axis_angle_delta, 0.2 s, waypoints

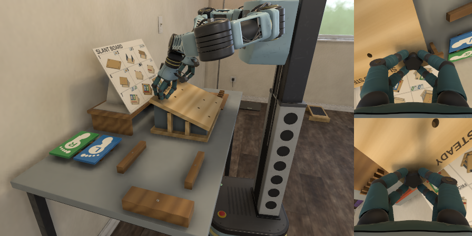R 397 -123 182, 33 -6 -94, 77 59 24, 18, tips 19 -17 131, 19 18 131, -19 17 131, -19 -17 131. L 448 163 180, 34 -6 -94, 52 85 13, 15, tips 18 16 131, 19 -16 131, -19 -15 131, -19 16 131. Base. Camera 249 1072 499, 13 -90 -42, -99 -15 0

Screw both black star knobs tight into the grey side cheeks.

right position: 0.1 0.0 0.0; rotation: 0.34 -0.06 -0.94 39.2; gripper: 0.0; thumb: 0.0 1.5 -0.6; index: 0.0 -2.2 -1.0; middle: 0.0 -2.3 -1.1; ring: 0.0 2.3 -1.0
left position: 0.0 0.0 0.0; rotation: 0.34 -0.06 -0.94 40.8; gripper: 0.0; thumb: 0.0 -1.3 -0.7; index: 0.0 2.1 -1.1; middle: 0.0 2.1 -1.1; ring: 0.0 -2.2 -1.0
base: 0.0 0.0 0.0
